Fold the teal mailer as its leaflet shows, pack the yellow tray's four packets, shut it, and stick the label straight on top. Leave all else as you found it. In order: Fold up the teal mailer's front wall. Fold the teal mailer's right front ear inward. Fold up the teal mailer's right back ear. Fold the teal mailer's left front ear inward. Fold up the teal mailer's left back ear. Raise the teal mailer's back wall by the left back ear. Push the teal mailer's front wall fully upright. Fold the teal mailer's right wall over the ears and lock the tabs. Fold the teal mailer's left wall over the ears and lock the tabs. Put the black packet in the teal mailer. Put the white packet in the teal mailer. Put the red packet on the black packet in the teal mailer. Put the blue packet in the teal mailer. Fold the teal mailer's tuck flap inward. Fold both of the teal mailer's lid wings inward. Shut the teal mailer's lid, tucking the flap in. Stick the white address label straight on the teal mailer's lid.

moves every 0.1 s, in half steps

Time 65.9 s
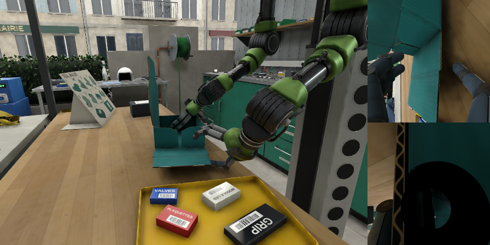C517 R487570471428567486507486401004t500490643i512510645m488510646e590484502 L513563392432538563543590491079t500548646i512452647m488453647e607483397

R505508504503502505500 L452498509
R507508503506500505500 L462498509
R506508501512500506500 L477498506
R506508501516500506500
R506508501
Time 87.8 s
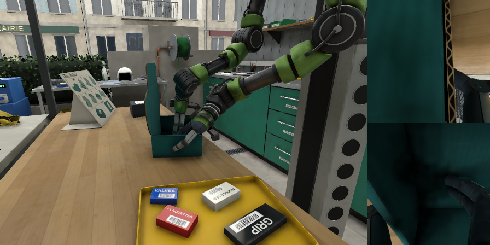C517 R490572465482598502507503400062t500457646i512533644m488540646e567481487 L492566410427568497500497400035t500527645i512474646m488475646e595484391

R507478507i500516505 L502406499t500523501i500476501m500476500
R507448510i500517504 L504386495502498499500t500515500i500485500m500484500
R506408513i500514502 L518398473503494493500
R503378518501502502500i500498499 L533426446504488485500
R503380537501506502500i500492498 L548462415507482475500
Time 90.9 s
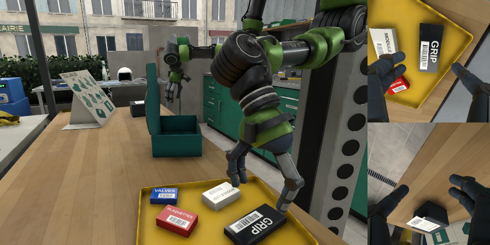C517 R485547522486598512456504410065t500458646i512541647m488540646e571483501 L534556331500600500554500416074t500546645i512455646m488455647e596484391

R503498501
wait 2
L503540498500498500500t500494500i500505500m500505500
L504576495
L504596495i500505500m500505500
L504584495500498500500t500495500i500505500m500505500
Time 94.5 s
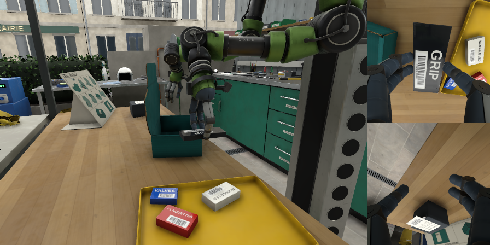C517 R485547522486598512456504410065t500458646i512541647m488540646e571483501 L511545388500600500525500403045t500530645i512469647m488469647e593484391

L447500634501520502500
L447504634503520501500
L447508634503522501500
L449510633503522501500
L451512629501522502500
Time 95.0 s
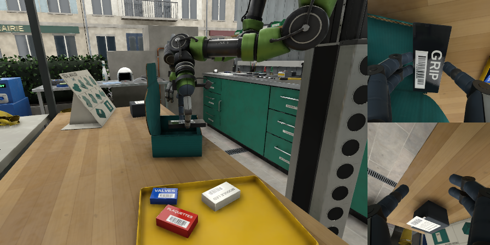C517 R485547522486598512456504410065t500458646i512541647m488540646e571483501 L500547416500600500511500401045t500530645i512469647m488469647e578482398

L457526613501518502500
L465550590502514499500
L477578562502510499500
L488602532
L496606512501502502500
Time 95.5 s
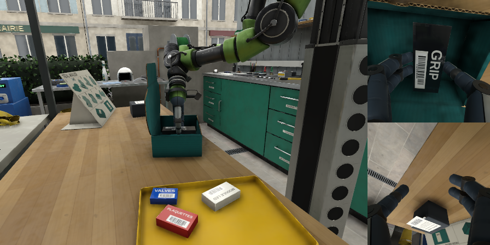C517 R485547522486598511456504410065t500458646i512541647m488540646e571483501 L494561431500600500502500400045t500530645i512469647m488469647e565478408

L501594502
L504566499
L504536499
hold
hold
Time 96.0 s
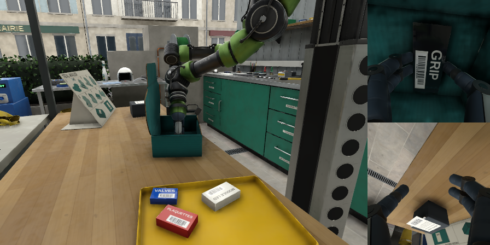C517 R485547522486598511456504410065t500458646i512541647m488540646e571483501 L494572431500600500502500400045t500530645i512469647m488469647e560475411

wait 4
L502498496
hold
L502498496
hold
hold
Lt500495499i500505499m500504499
Lt500499500i500501500m500501500
Lt500501500i500498500m500499500
Lt500502500i500497500m500497500
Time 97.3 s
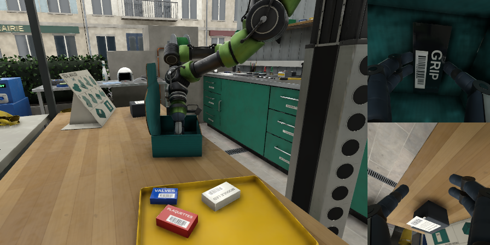C517 R485547522486598511456504410065t500458646i512541647m488540646e571483501 L494572431500600500502500400047t500532645i512468647m488468647e560475411

Lt500504500i500496500m500496500
Lt500508500i500493500m500492500
Lt500516500i500485500m500485500
Lt500522501i500479500m500479500
Lm500484500
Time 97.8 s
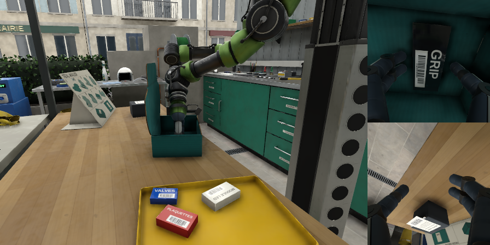C517 R485547522486598511456504410065t500458646i512541647m488540646e571483501 L494572431500600500502500400079t500548646i512452647m488452647e560475411

Lt500510500
hold
hold
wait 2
L502474499
L502430496
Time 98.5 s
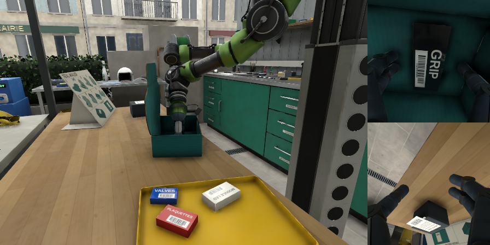C517 R485547522486598511456504410065t500458646i512541647m488540646e571483501 L494571431500600500502500400098t500558646i512443647m488443647e560475411

L505394489500504500500
L510380476500508500500
L520392455501516497500
L527412430499524496500
L535434407498532494500
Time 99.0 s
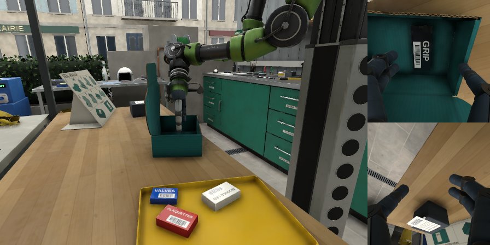C517 R485547522486598511456504410065t500458646i512541647m488540646e571483501 L496551425501600500495500400098t500558646i512443647m488443647e572480403

L542454385498540494500
L549468371498546494500
L551480363497548495500
L553490363495548493500
L552500364495548493500
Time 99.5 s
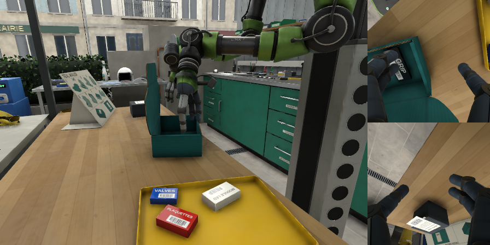C517 R485547522486598511456504410065t500458646i512541647m488540646e571483501 L505544400505600499465501406098t500558646i512443647m488443647e591484392

L551512367495550493500
L551522367495550496500
L551532367495550496500
L550538368495550496500
L550542368492550496500
